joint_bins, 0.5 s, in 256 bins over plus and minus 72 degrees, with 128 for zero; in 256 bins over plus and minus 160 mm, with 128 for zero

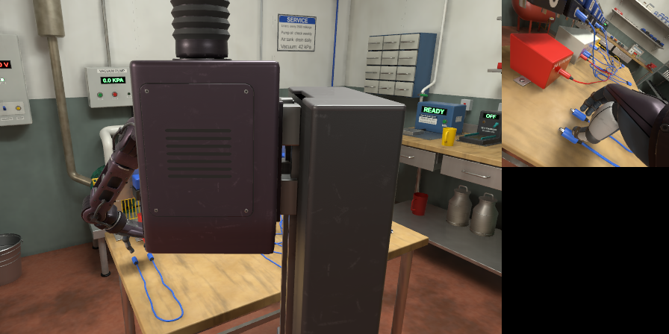R joints 64 51 -129 50 -91 69 -16, 333 -539 868, 1 -18 -98, -87 -48 8, 29, tips 13 19 104, 18 60 105, 3 60 105, -10 60 102, -23 62 91. Torso joints 833. Base. Camera -9 441 1414, 0 -96 -28, -100 -1 0

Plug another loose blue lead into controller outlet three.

114 124 132 113 135 122 118 92 128 128 128 128 128 128 128 128 128 128 128 128 128 128 128 128 128 128 128
